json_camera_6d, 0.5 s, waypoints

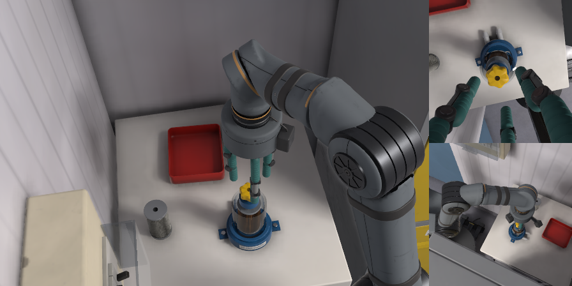R 71 72 1050, 5 60 80, 81 -50 32, 58. Camera 1089, -5 -61 -79
{"arm": {"position": [0.071, 0.072, 1.050], "rotation": [-0.589, -0.624, 0.513, 0.807, -0.495, 0.323], "gripper": 0.058}}

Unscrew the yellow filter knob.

{"arm": {"position": [0.068, 0.091, 1.083], "rotation": [-0.534, -0.653, 0.538, 0.844, -0.455, 0.286], "gripper": 0.058}}
